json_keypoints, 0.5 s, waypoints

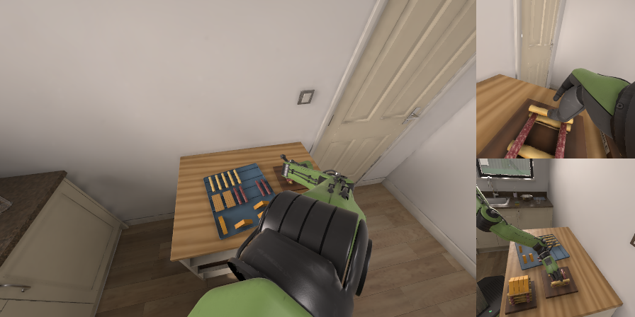R 176 -770 83, 14 -48 -87, -64 -71 29, 12, tips 15 28 125, 15 66 126, 7 43 74, -10 41 66. Base. Head -52 46. Camera 99 -64 798, 43 -55 -72, -79 -61 0
{"arm": {"points": [159.5, -712.6, 187.4, 186.7, -758.6, 78.8, 166.2, -781.4, 88.0], "thumb": [15.0, 27.6, 124.9], "index": [15.0, 66.1, 125.8], "middle": [6.7, 43.2, 73.7], "ring": [-9.8, 40.5, 65.6]}, "base": [0.0, 0.0, 0.000], "head": [-0.909, 0.805]}

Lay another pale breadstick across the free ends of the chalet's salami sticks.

{"arm": {"points": [159.8, -712.1, 189.0, 187.0, -757.9, 80.3, 166.0, -781.1, 89.6], "thumb": [15.2, 26.6, 124.9], "index": [14.8, 66.6, 125.8], "middle": [6.6, 43.3, 73.1], "ring": [-9.8, 40.3, 65.3]}, "base": [0.0, 0.0, 0.002], "head": [-0.892, 0.806]}
